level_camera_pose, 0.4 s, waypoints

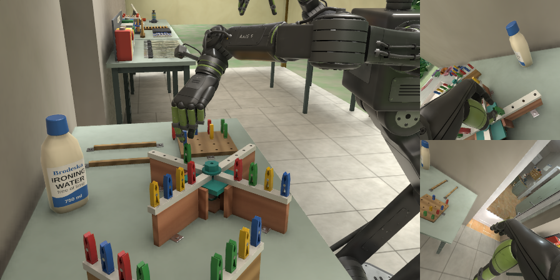R 175 81 1442, 0 100 0, -100 0 1, 96, tips 15 -12 123, 21 106 124, 4 106 125, -13 107 122, -28 104 102. L -52 308 791, -3 100 -3, 55 4 84, 5, tips 15 -33 124, 16 -61 125, 7 -45 63, -10 -43 56, -22 -42 51. Base. Camera 464, 0 38 93, 100 0 0
R544520610500600500400500501096t500500500i500500500m500500500r500500500l500500500 L487577448497600497555504584005t500500500i500500500m500500500r500500500l500500500 B500500500

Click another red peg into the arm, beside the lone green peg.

R544520611 L482572472497600499571503570008t500503501i499498500m500501505r500501504l500502504
